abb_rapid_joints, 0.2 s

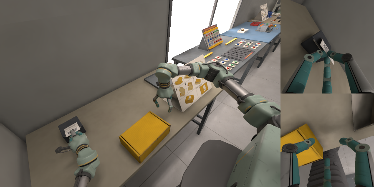R joints 98 36 -87 94 -124 126 -20, 504 -192 136, -9 -3 -100, -82 -56 9, 75, tips 0 -46 146, 39 23 147, -39 23 146. L joints 76 46 -91 85 6 -42 -75, 770 293 112, 98 -5 -21, 20 -1 98, 0, tips 0 8 146, 6 -4 146, -6 -4 146. Torso joints 267. Base. Camera 199 289 703, 57 -52 -64, -71 -70 -6
T_ROB_R: MoveAbsJ [97.7,35.7,-86.9,93.6,-124.1,126.0,-19.9], vmax, fine, tool0;
T_ROB_R: g_MoveTo 75.1;
T_ROB_R: Set_thumb [0.0,-45.5,146.4];
T_ROB_R: Set_index [39.4,22.7,146.7];
T_ROB_R: Set_middle [-39.4,22.9,146.4];
T_ROB_L: MoveAbsJ [76.1,45.8,-91.0,84.8,5.6,-42.0,-75.2], vmax, fine, tool0;
T_ROB_L: g_MoveTo 0.0;
T_ROB_L: Set_thumb [0.0,8.4,146.4];
T_ROB_L: Set_index [6.0,-3.6,146.3];
T_ROB_L: Set_middle [-5.7,-3.7,145.8];
Set_torso [266.6];
Set_base [0.0,0.0,0.0];

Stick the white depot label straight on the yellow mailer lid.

T_ROB_R: MoveAbsJ [97.7,35.7,-86.9,93.5,-124.1,126.0,-19.9], vmax, fine, tool0;
T_ROB_R: g_MoveTo 75.4;
T_ROB_R: Set_thumb [0.0,-45.7,146.1];
T_ROB_R: Set_index [40.1,23.0,146.7];
T_ROB_R: Set_middle [-39.4,23.0,146.2];
T_ROB_L: MoveAbsJ [80.7,48.9,-92.3,91.4,12.7,-45.7,-78.0], vmax, fine, tool0;
T_ROB_L: Set_thumb [0.0,-0.2,141.8];
T_ROB_L: Set_index [-4.5,2.4,139.7];
T_ROB_L: Set_middle [3.4,2.2,139.9];
Set_base [0.1,-0.2,0.0];
